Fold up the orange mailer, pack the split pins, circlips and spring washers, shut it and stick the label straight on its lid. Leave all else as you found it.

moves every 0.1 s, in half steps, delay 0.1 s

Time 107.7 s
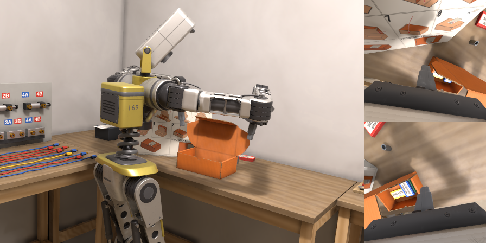C510 R587592685488598513568517429000e575546608 L507593743516598493591482463000e434536781

R519504521500502500500
hold
hold
hold
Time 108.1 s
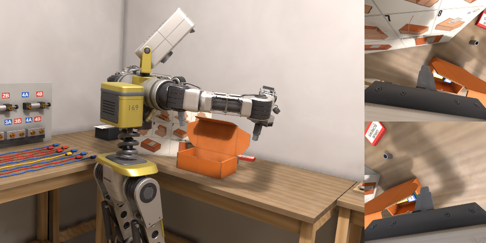C510 R589593687488598513568518429000e575546611 L507593743516598493591483463000e434536781

hold
R500498503
hold
hold
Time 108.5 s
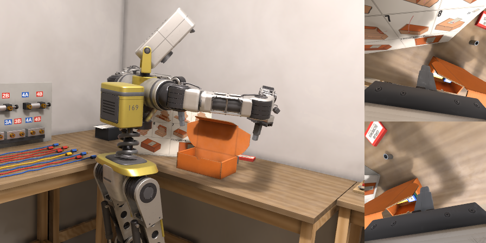C510 R589593687488598513568517429000e575546612 L507593743516598493591483463000e434536781

hold
R483500514500498500500 L517500489
R470500523 L530500479
R470500511501498502500 L518500474500498497500
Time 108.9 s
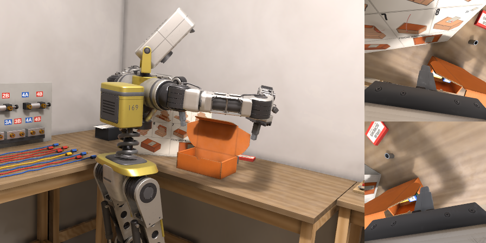C510 R586593690488599512569517429000e575547613 L510593741516598493591483463000e438536780

R476500488504500505500 L496500472499498496500
R467500480505500506500 L492500463497500492500
R460500478508500507500 L494500457495502491500e502498499
R448500482509498508500 L501500446495502486500e510498497
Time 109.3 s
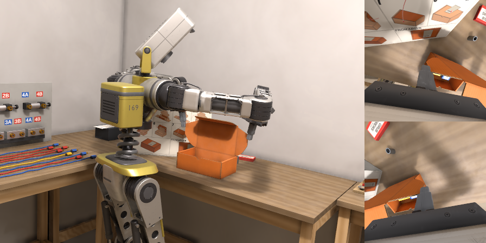C510 R581593686486598515568521429000e574547607 L508593734519598492591479464000e439535780

R436500486511498511500 L510500439493500485500e519502498
R427502501518498519500 L528504435490500477500e523510497
R424504516525500526500 L546506436488500469500
R428506538528500529500 L563506448485500464500
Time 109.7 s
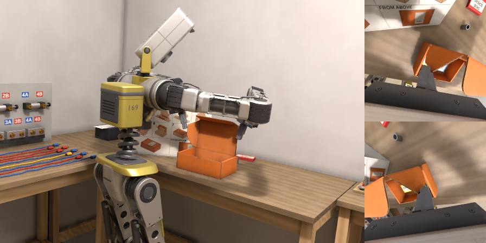C510 R566592686475593527565537433000e572549599 L513593721534593487586463465000e443537779

R444506546524500524500 L564502465485500468500
R490502510504500505500 L512500496497500492500
R540498464482500484500e500480497 L452498522509500521500
R569490442470504475500e501472494 L420492540513496536500
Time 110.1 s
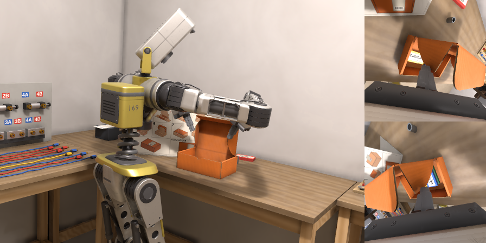C510 R564593687471591530563542435000e572550599 L516593719540590484584457467000e444539779

R577488443470512478510e502474499 L417488550509488538510
R577492463473532491500 L433490557498468530500
R576496487478554504531 L458496563488446520536e437494506
R560500522480570510500 L495500565483430514500
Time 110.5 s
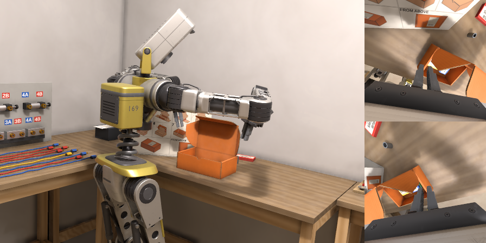C510 R579591679482597517548524416037e573546600 L502591731523597490596476487036e433535781

R542502548481576512524 L528502559481424515524
R514504563481572512500 L551504536481428515500
R491502560485562509500 L558502513483440511500
R485500537491538505500 L538500501492464506500
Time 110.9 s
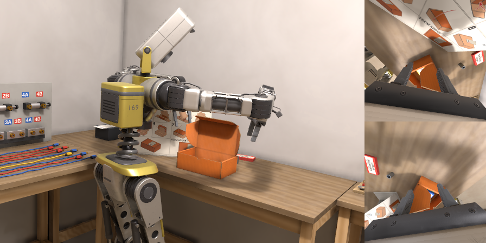C510 R584591691481597513498513401061e576546614 L511592739519597487591488539060e438536780

hold
hold
hold
L500500500
